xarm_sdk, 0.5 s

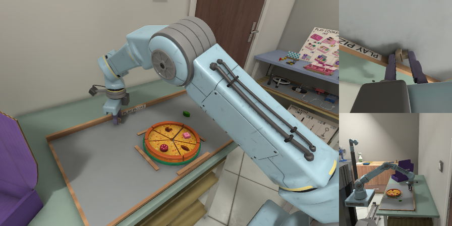R 699 90 832, 0 1 -100, -71 70 1, 25. Base. Camera 160 342 1240, 60 -58 -55, -65 -75 8
arm.set_servo_cartesian([699.4, 89.8, 832.1, 179.6, 0.1, -134.6])
arm.set_gripper_position(296)
base.move(0.0, 0.0, 0.0)

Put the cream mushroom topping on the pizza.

arm.set_servo_cartesian([698.9, 89.6, 838.8, 179.7, 0.1, -134.6])
arm.set_gripper_position(238)
base.move(0.1, -0.2, 0.0)
